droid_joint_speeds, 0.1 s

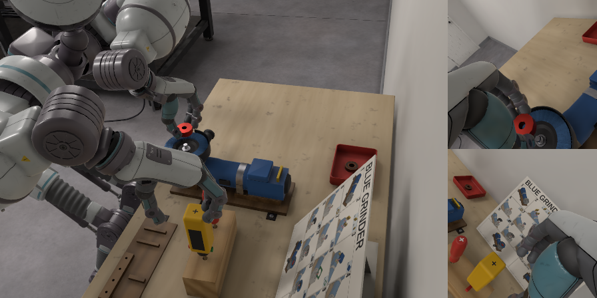R joints 18 103 40 98 108 -72 -3, 674 -525 278, 0 0 -100, 94 34 0, 63, tips 21 16 153, 34 99 155, 10 100 155. L joints 160 -4 -97 97 112 -115 162, 550 -190 192, 0 3 -100, -37 -93 -3, 31, tips 22 -32 153, 34 -83 154, 9 -85 154. Torso joints 274. Base. Camera 909 -952 817, -25 72 -65, 96 25 -9

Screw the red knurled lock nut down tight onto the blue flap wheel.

[0.00, -0.01, 0.00, -0.01, 0.00, 0.00, -0.01, 0.47, 0.000, 0.000, 0.000, 0.000, 0.000, 0.000, 0.000, 0.000, 0.000, -0.09, -0.06, -0.07, 0.01, -0.06, 0.07, 0.06, 0.86, 0.000, 0.000, 0.000, 0.000, 0.000, 0.000, 0.000, 0.000, 0.000, 0.000, 0.000, 0.000, 0.00]
